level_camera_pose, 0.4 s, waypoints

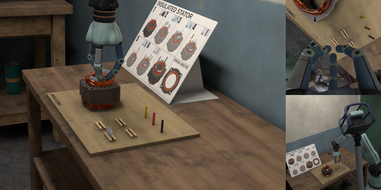R -86 394 1120, 0 100 0, 73 0 -68, 14, tips 0 -14 147, 13 8 146, -13 7 147. Base. Camera 1349, 2 37 93, 100 -5 0
R479599530500600500573500432014t500500500i500500500m500500500 B500500500

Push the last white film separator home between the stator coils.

R482606520500600500596500471014
